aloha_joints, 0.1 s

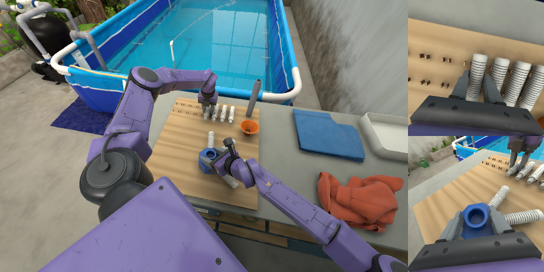R joints 64 -1 84 88 51 32 -1, 355 293 95, 3 84 -55, 100 -3 0, 60. L joints 93 57 56 59 86 70 15, 572 531 34, 9 6 -99, 57 -82 0, 34. Torso joints 769. Base. Head 47 53. Camera 101 55 677, 41 44 -80, 73 -68 0
[1.622, 0.994, 0.980, 1.029, 1.502, 1.216, 0.256, 0.36, 1.123, -0.011, 1.467, 1.534, 0.881, 0.552, -0.021, 0.63, 0.769, 0.000, 0.000, 0.000, 0.824, 0.920]

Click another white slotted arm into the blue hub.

[1.620, 0.994, 0.981, 1.029, 1.502, 1.212, 0.257, 0.36, 1.123, -0.011, 1.468, 1.534, 0.881, 0.552, -0.021, 0.63, 0.769, 0.000, 0.000, -0.001, 0.823, 0.919]
